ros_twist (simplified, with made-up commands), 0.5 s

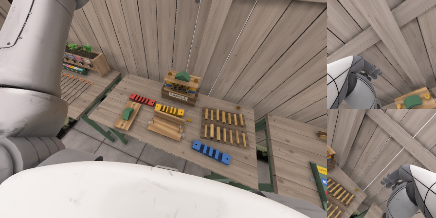R 391 -546 649, 0 0 -100, 100 0 0, 104, tips 9 -10 133, 25 112 135, 7 113 135, -11 113 131. L 673 -15 681, 0 0 -100, -100 0 0, 104, tips 9 10 133, 25 -112 135, 6 -113 135, -11 -113 131. Base. Camera 124 7 770, 55 11 -83, 19 -98 0

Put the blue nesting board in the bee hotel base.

right_twist: {linear: {x: 0.001, y: 0.003, z: 0.001}, angular: {x: 0.00, y: 0.00, z: 0.00}}
right_gripper: {position: 0.104}
right_thumb: {thumb_x: 0.000, thumb_y: 0.000, thumb_z: 0.000}
right_index: {index_x: 0.000, index_y: 0.000, index_z: 0.000}
right_middle: {middle_x: 0.000, middle_y: 0.000, middle_z: 0.000}
right_ring: {ring_x: 0.000, ring_y: 0.000, ring_z: 0.000}
left_twist: {linear: {x: 0.001, y: 0.003, z: 0.000}, angular: {x: 0.00, y: 0.00, z: 0.00}}
left_gripper: {position: 0.104}
left_thumb: {thumb_x: 0.000, thumb_y: 0.000, thumb_z: 0.000}
left_index: {index_x: 0.000, index_y: 0.000, index_z: 0.000}
left_middle: {middle_x: 0.000, middle_y: 0.000, middle_z: 0.000}
left_ring: {ring_x: 0.000, ring_y: 0.000, ring_z: 0.000}
cmd_vel: {linear: {x: -0.027, y: -0.072}, angular: {z: 0.150}}
